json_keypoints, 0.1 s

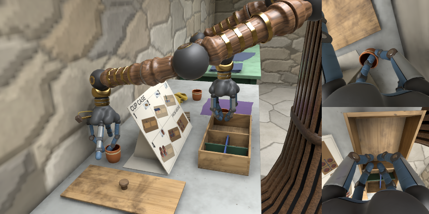R 331 64 112, -5 4 -100, -57 82 6, 21, tips 0 -20 179, 21 0 179, 0 20 179, -21 0 179. L 816 314 58, -4 21 -98, 98 21 0, 4, tips 0 11 179, 146 0 158, 0 -12 180, -146 0 158. Base. Camera 420 1217 624, 16 -91 -38, -99 -16 -3
{"right": {"points": [337.1, 59.3, 232.1, 342.7, 47.6, 111.1, 319.5, 81.3, 113.7], "thumb": [0.0, -20.3, 179.1], "index": [20.6, -0.3, 178.7], "middle": [-0.3, 20.4, 178.8], "ring": [-20.5, -0.1, 179.0]}, "left": {"points": [820.6, 289.1, 175.8, 827.2, 316.3, 58.5, 804.2, 311.4, 58.4], "thumb": [0.0, 10.7, 179.1], "index": [145.7, 0.0, 157.7], "middle": [0.0, -12.4, 179.7], "ring": [-145.7, 0.0, 157.7]}, "base": [0.0, 0.0, 0.000]}

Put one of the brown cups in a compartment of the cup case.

{"right": {"points": [354.4, -1.5, 233.7, 360.2, -15.4, 112.9, 336.9, 18.6, 114.9], "thumb": [0.0, -20.4, 179.2], "index": [20.9, -0.3, 178.7], "middle": [-0.2, 20.6, 178.9], "ring": [-20.7, -0.2, 179.0]}, "left": {"points": [820.5, 288.9, 176.0, 825.4, 315.7, 58.7, 805.8, 311.6, 58.7], "thumb": [0.0, 5.7, 179.1], "index": [146.3, 0.0, 157.9], "middle": [0.0, -5.4, 178.7], "ring": [-146.3, 0.0, 157.9]}}
